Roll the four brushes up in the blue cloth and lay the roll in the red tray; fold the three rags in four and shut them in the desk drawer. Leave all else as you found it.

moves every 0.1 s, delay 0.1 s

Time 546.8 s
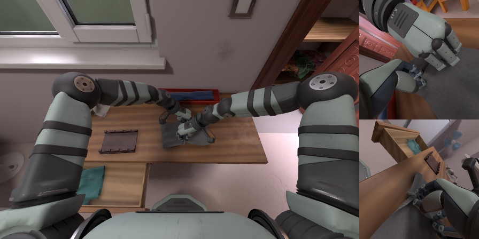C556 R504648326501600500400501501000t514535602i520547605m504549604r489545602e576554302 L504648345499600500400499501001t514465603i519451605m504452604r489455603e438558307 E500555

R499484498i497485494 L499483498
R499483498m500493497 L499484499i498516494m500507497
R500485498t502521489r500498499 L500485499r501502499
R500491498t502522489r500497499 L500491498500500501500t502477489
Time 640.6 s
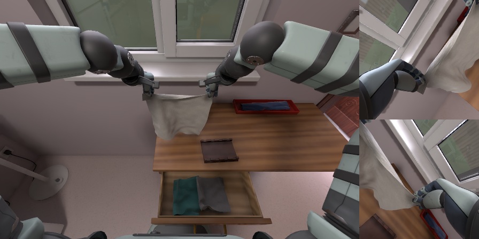C550 R527584350500600500486500599000t513540603i520544606m502538604r490538602e582533287 L471585349500600500480500402000t513460601i516450605m503453604r489455602e423516273 E500550

hold
hold
hold
hold
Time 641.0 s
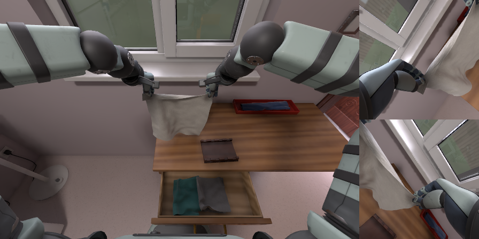C550 R527584350500600500486500599000t513540603i520544606m502538604r490538602e582533287 L471585349500600500480500402000t513460601i516450605m503453604r489455602e423516273 E500550

hold
hold
hold
hold
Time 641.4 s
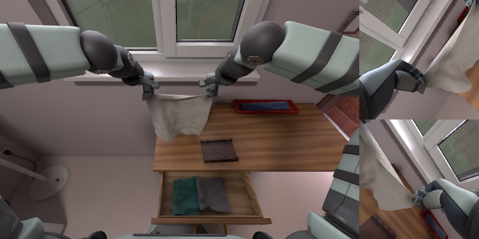C550 R527584350500600500486500599000t513540603i520544606m502538604r490538602e582533287 L471585349500600500480500402000t513460601i516450605m503453604r489455602e423516273 E500550

hold
hold
hold
hold
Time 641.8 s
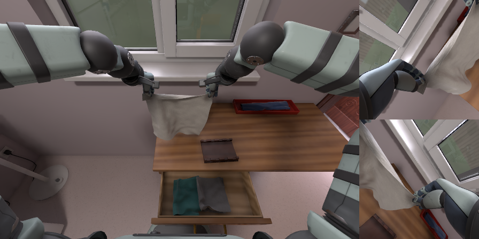C550 R527584350500600500486500599000t513540603i520544606m502538604r490538602e582533287 L471585349500600500480500402000t513460601i516450605m503453604r489455602e423516273 E500550

hold
hold
hold
R500492498e496494496 L500492498
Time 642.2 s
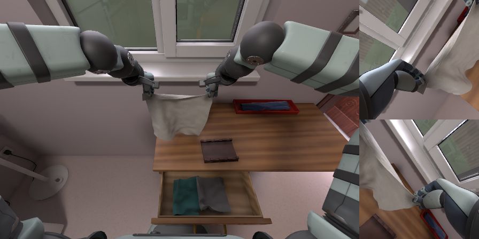C550 R527584350500600500486500599000t513540603i520544606m502538604r490538602e582533287 L471585349500600500480500402000t513460601i516450605m503453604r489455602e423516273 E500550

R499485497e494487491 L500485497
R499481495501500499500e492483489 L500481496
R499481495e493484490 L500481496
R499482496e493488492 L500482497
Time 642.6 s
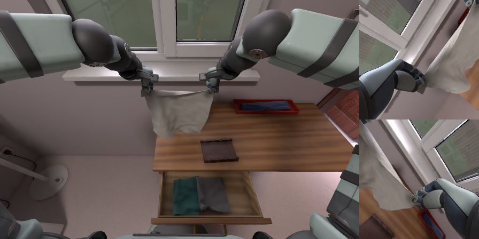C550 R527579350500600500486500599000t513540603i520544606m502538604r490538602e581528283 L471580348500600500480500402000t513460601i516450605m503453604r489455602e423514270 E500550

R499483498 L500483498499499500500
R500490499 L501489498
R500496498
hold
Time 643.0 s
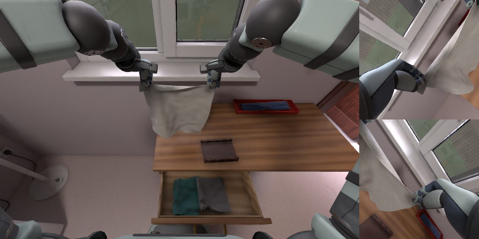C550 R526573349501600500486500599000t513540603i520544606m502538604r490538602e579524281 L471574348500600499481499402000t513460601i516450605m503453604r489455602e425513268 E500550

hold
hold
hold
B500497500
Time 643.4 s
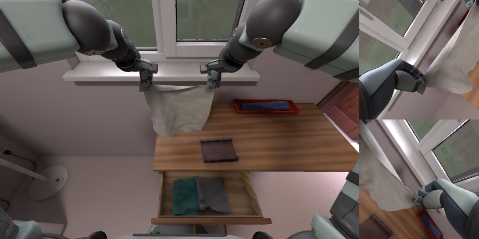C550 R526573349500600500486500599000t513540603i520544606m502538604r490538602e579524280 L471574348500600499481499402000t513460601i516450605m503453604r489455602e425513268 E500550

B499490500
B498482500
B497474500
B496467500
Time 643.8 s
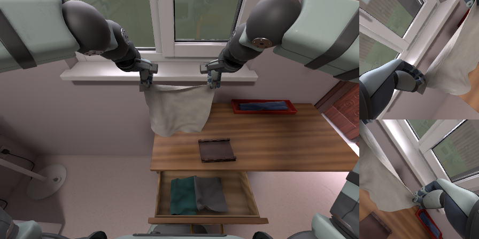C550 R527573349501600500486500599000t513540603i520544606m502538604r490538602e579524280 L472574348501600499481499402000t513460601i516450605m503453604r489455602e425513268 E500550

B495460500
B495454500
B495449500
B494444500
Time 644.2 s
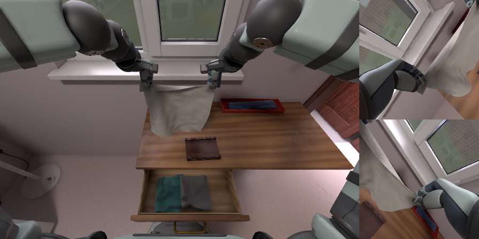C550 R526573349501600500486500599000t513540603i520544606m502538604r490538602e577524281 L472574348500600499481499402000t513460601i516450605m503453604r489455602e423513268 E500550

B493440500
B493437500
B493434500
B492432500
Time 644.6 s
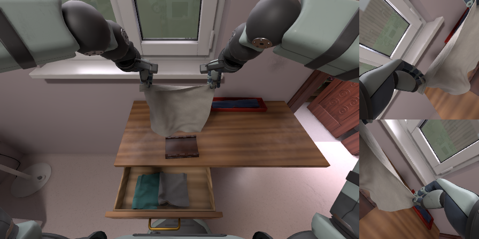C550 R526573349501600500486500599000t513540603i520544606m502538604r490538602e579524280 L471574348500600499481499402000t513460601i516450605m503453604r489455602e425513268 E500550

B492431500
B492431500
B493432500
B493435500
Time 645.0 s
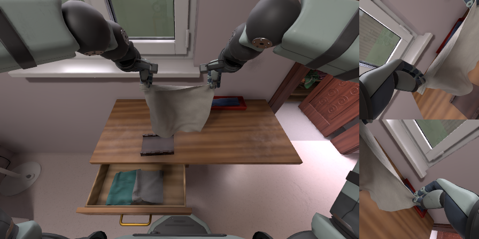C550 R526573349500600500486500599000t513540603i520544606m502538604r490538602e579524280 L471574348500600499481499402000t513460601i516450605m503453604r489455602e425513268 E500550

B493437500
L498500499 B493441500
B494445500
B495451500
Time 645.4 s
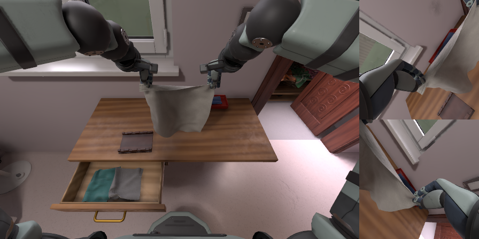C550 R526573349500600500486500599000t513540603i520544606m502538604r490538602e578524280 L471574348500600499481499402000t513460601i516450605m503453604r489455602e424513268 E500550

B495456500
B496463500
B497469500
B497477500
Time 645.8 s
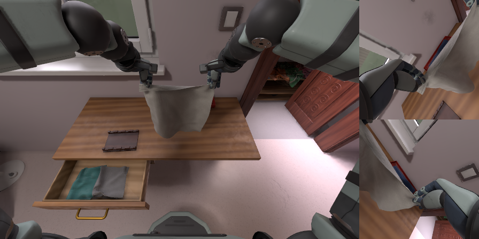C550 R526573349500600500486500599000t513540603i520544606m502538604r490538602e576524281 L471574348500600499481499402000t513460601i516450605m503453604r489455602e422513268 E500550

B498484500
B499492500
hold
hold
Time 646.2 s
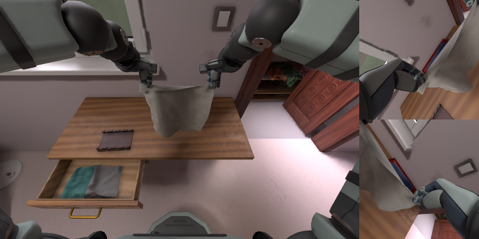C550 R526573349500600500486500599000t513540603i520544606m502538604r490538602e578524281 L471574348500600499481499402000t513460601i516450605m503453604r489455602e423513268 E500550

hold
hold
hold
hold
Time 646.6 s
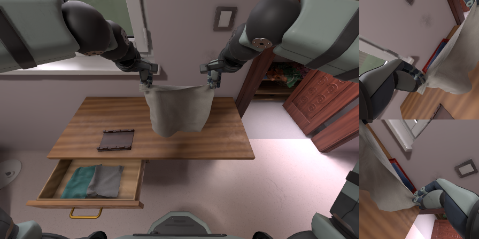C550 R526573349501600500486500599000t513540603i520544606m502538604r490538602e579524280 L471574348500600499481499402000t513460601i516450605m503453604r489455602e425513268 E500550

E499503
E499515
E500528
E500531
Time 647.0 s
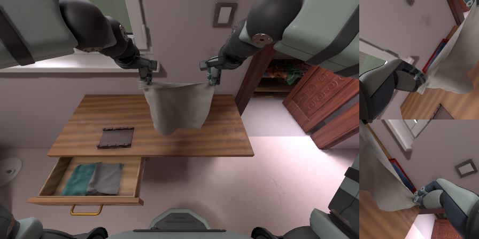C552 R526572349501600500485500599000t513540603i520544606m502538604r490538602e579523281 L471573348500600499481499402000t513460601i516450605m503453604r489455602e425512268 E500552

hold
hold
hold
hold
